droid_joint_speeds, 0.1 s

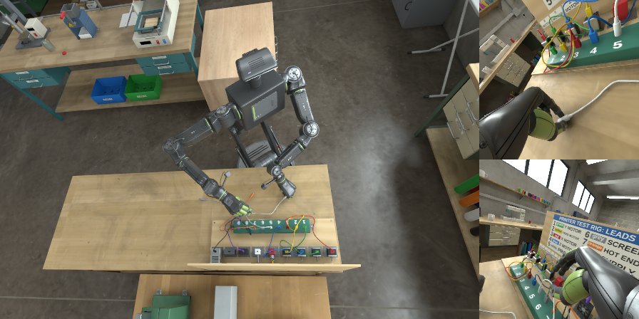R joints 105 94 -113 110 112 -14 -2, 494 -380 226, 42 45 -79, 88 0 47, 25, tips 15 27 124, 24 67 125, 6 67 125, -10 40 66, -22 39 59. L joints 65 -11 -90 67 28 -87 95, 496 -141 16, 0 1 -100, -98 -21 -1, 0, tips 15 -36 124, 17 -56 126, 6 -44 69, -9 -40 61, -21 -40 55. Torso joints 469. Base. Camera 863 -439 1492, -44 12 -89, 52 84 -15

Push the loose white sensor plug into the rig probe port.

[0.00, 0.00, 0.00, 0.00, -0.01, 0.00, 0.01, 0.74, 0.000, 0.000, 0.000, 0.000, 0.000, 0.000, 0.000, 0.000, 0.000, 0.000, 0.000, 0.000, 0.000, 0.000, 0.000, 0.07, 0.02, 0.08, 0.10, 0.04, -0.12, -0.03, 1.00, 0.000, 0.000, 0.000, 0.000, 0.000, 0.000, 0.000, -0.001, -0.012, 0.000, 0.000, -0.010, -0.004, 0.002, -0.016, 0.000, 0.000, 0.000, 0.00]
